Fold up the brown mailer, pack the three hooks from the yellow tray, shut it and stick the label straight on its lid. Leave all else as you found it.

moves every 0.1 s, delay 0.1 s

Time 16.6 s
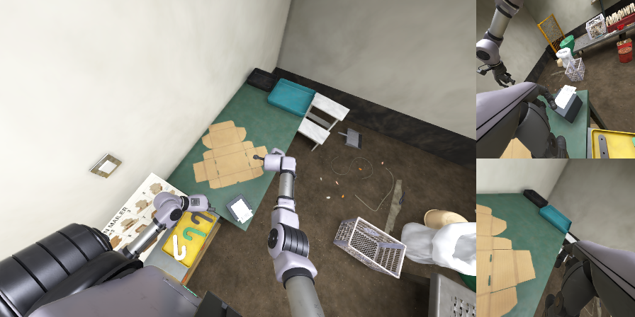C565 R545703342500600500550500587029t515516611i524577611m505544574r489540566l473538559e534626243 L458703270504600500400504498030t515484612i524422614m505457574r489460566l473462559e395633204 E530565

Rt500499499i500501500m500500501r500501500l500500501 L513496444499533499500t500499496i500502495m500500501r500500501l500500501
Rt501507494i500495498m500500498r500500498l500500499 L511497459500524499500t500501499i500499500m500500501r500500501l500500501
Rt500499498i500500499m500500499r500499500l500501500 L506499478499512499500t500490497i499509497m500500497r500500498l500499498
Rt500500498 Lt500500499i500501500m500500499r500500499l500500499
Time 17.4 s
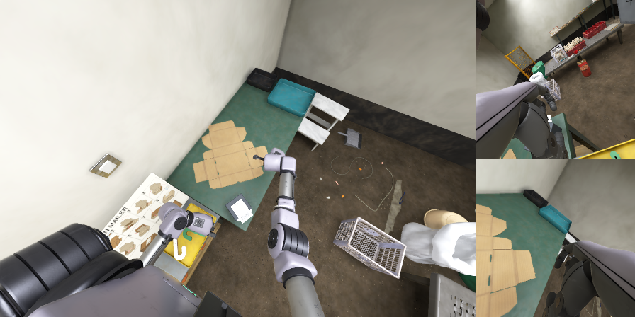C565 R545703342500600500550500587028t516517608i524576610m505543574r489540566l473538559e534626243 L462701253505600498405506531025t515482609i523426610m505457574r489460566l473462559e406633194 E530565

Li500499500
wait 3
R502500501501500499500
R508500502503501498500
R515499502506502496500
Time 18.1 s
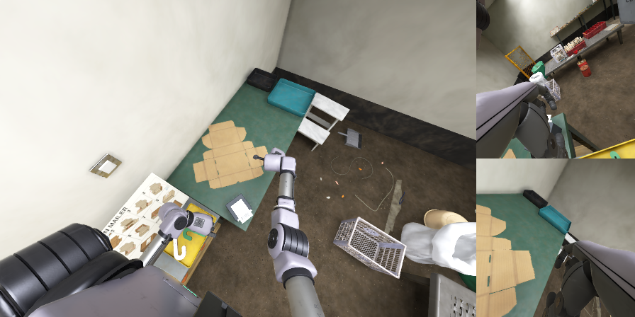C565 R546703343501600501550499587028t516517608i524576610m505543574r489540566l473538559e534626243 L462701253505600498405506531027t515482608i523425610m505457574r489460566l473462559e406633194 E530565

R522498503510502493500
R528496503513502490500
R534494502516501488500
R537489501519500486500
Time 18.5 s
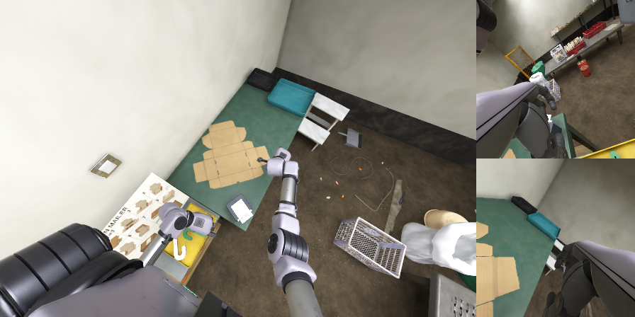C565 R556702344512598516551481584028t516517608i524576610m505543574r489540566l473538559e534630239 L462701253505600498405506531027t515482608i523425610m505457574r489460566l473462559e406633194 E530565

R537485498521498485500
R534481494522495483500
R530477489523492482500
R520473485523488481500
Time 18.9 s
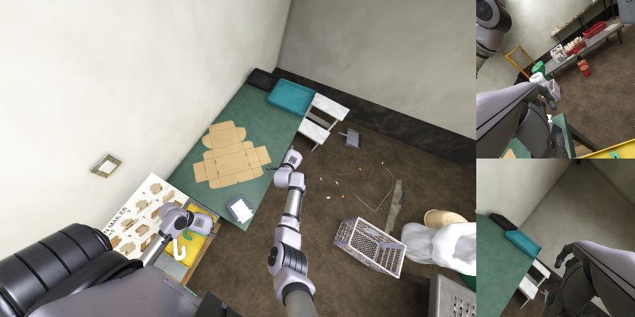C565 R571695344530585544540447575028t516517608i524575610m505543574r489540566l473538559e535637230 L462701253505600498405506531027t515482608i523425610m505457574r489460566l473462559e406633194 E530565

R509470481521483480500
R496472475518478481500
R485475468515474481500
R474482460511470482500
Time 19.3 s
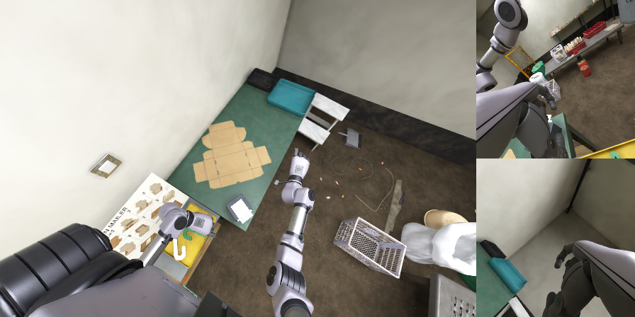C565 R574683337534559573504421562028t516517608i524575610m505543574r489540566l473538559e534645215 L462701253505600498405506531027t515482608i523425610m505457574r489460566l473462559e406633194 E530565

R466491453505467483500
R461501444499465484500
R459510437493465485500
R462518431487466486500
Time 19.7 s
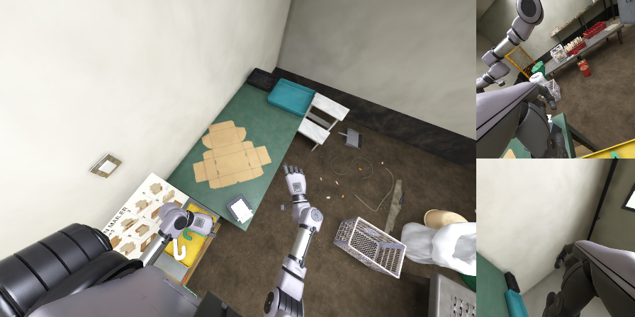C565 R556680314506551586454425548028t516517608i524575610m505543574r489540566l473538559e531651193 L462701253505600498405506531027t515482608i523425610m505457574r489460566l473462559e406633194 E530565

R466524425482468487500
R472526419478470488500
R480525417475474489500
R488522417473477489500
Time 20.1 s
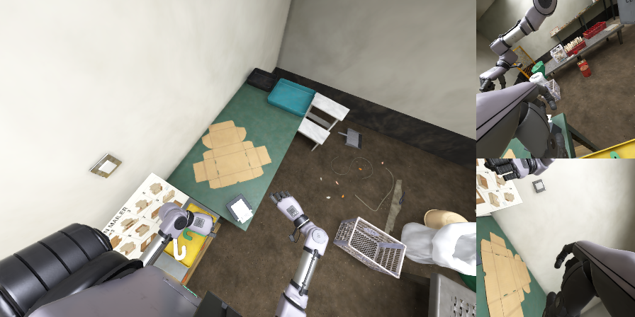C565 R544691281485574565424449540028t516517608i524575610m505543574r489540566l473538559e529651175 L462701253505600498405506531027t515482608i523425610m505457574r489460566l473462559e406633194 E530565

R494518418472481489500
R499513424473485490500
R502508429474488491500
R504503438477490492500
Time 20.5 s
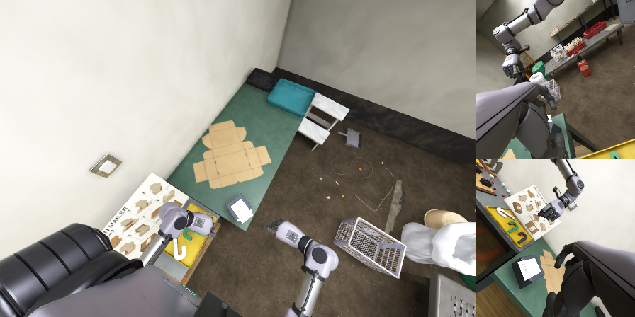C565 R543697251486593534411473536028t516517608i524575610m505543574r489540566l473538559e528649165 L462701253505600498405506531027t515482608i523425610m505457574r489460566l473462559e406633194 E530565

R506499447480492493500
R506497458483495494500
R505497468487497495500
R503498481492498497500
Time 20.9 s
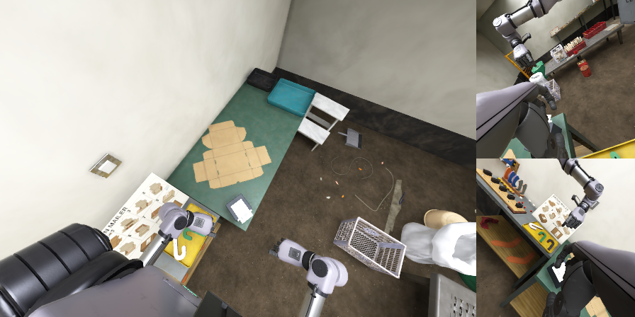C565 R545697230493599507406491532028t516517608i524575610m505543574r489540566l473538559e528647156 L462701253505600498405506531027t515482608i523425610m505457574r489460566l473462559e406633194 E530565

R502499490
R501500497498500500500
R500500500499500500500
hold
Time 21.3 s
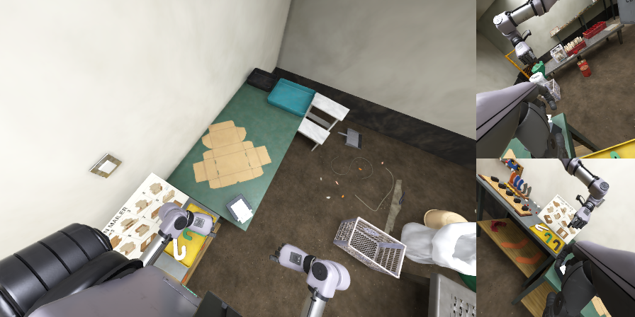C565 R546697225495600502405495531028t516517608i524575610m505543574r489540566l473538559e528647154 L462701253505600498405506531027t515482608i523425610m505457574r489460566l473462559e406633194 E530565

hold
Li499506503
Li499508500
Li499511496
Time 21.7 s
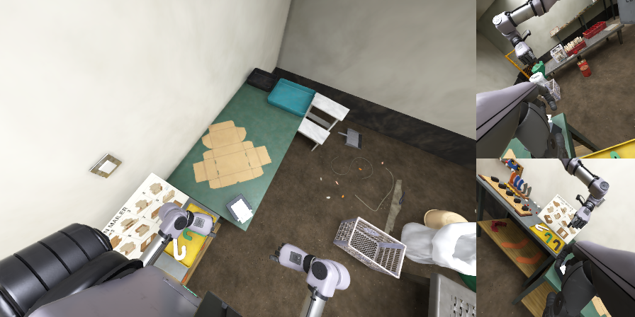C565 R546697226495600502405495531028t516517608i524575610m505543574r489540566l473538559e528647155 L462701253505600498405506531025t515482608i523428612m505457574r489460566l473462559e406633194 E530565

Li499511495
Li499510495
Li499510494
Li499509494
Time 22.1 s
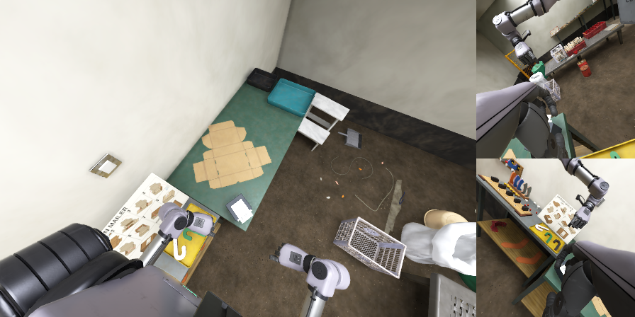C565 R546697226495600502405495531028t516517608i524575610m505543574r489540566l473538559e528647155 L462701253505600498405506531019t515482608i522441606m505457574r489460566l473462559e406633194 E530565

Li499509493
Li499508493
Li499507492
Li500507492
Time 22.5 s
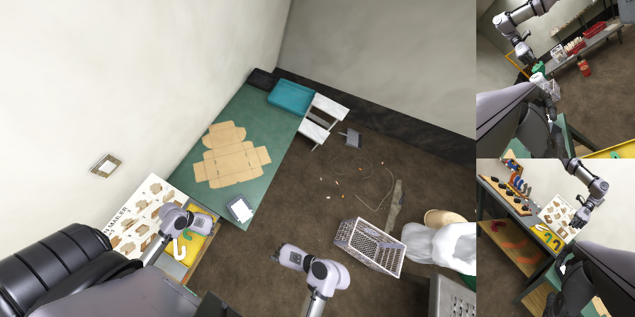C565 R546697226495600502405495531028t516517608i524575610m505543574r489540566l473538559e528647155 L462701253505600498405506531013t515482608i521452597m505457574r489460566l473462559e406633194 E530565

Li500506492
Ri499494502 Li500505492
Li500505492
Ri499489496 Li500504491
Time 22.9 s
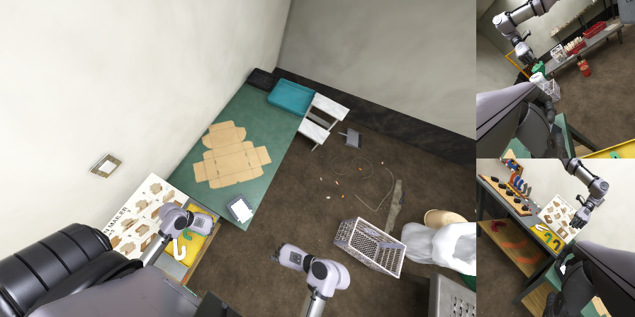C565 R546697226495600502405495531026t516517608i523573611m505543574r489540566l473538559e528647155 L462701253505600498405506531009t515482608i521460586m505457574r489460566l473462559e406633194 E530565

Ri499489495 Li500504491
Ri499490495 Li500503491
Ri499490494 Li500502492
Ri499491494 Li500500494
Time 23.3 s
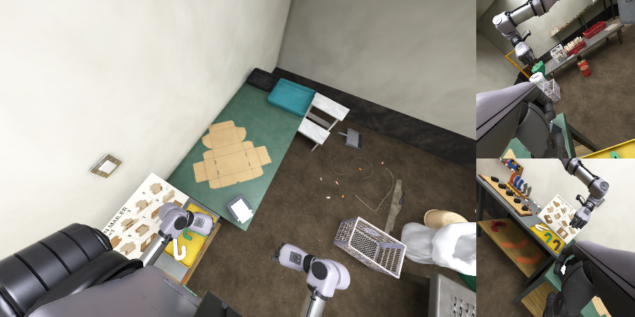C565 R546697226495600502405495531020t516517608i522560606m505543574r489540566l473538559e528647155 L462701253505600498405506531007t515482608i521464575m505457574r489460566l473462559e406633194 E530565

Ri499491493 Li500499495
Ri500492493 Li500498496
Ri500492493 Li500498497
Ri500493492 Li500498497
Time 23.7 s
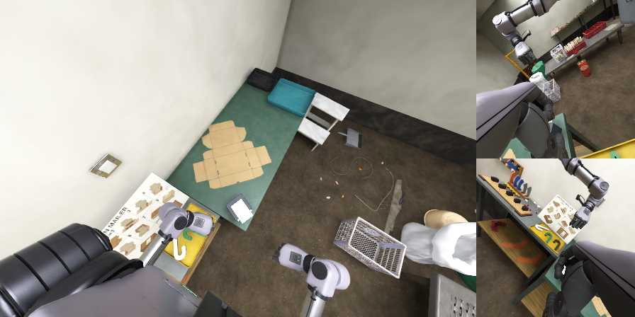C565 R546697226495600502405495531014t516517608i521549597m505543574r489540566l473538559e528647155 L462701253505600498405506531008t515482608i521463569m505457574r489460566l473462559e406633194 E530565

Ri500494492 Li500498497
Ri500494492 Li500497497
Ri500495492 E498500
Ri500496492 Li500498498 E482497
